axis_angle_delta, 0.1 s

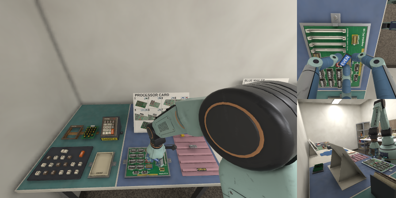R 375 157 66, -1 0 -100, -87 50 1, 23, tips 0 -19 147, 17 11 146, -16 9 147. Base. Camera 63 207 690, 83 -3 -56, -4 -100 0

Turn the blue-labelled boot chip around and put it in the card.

position: -0.7 2.4 -0.3; rotation: 0.03 0.03 1.00 19.5; gripper: 2.0; thumb: 0.0 0.2 0.0; index: 0.0 -0.1 0.0; middle: 0.1 -0.1 0.0
base: 0.0 0.0 0.0
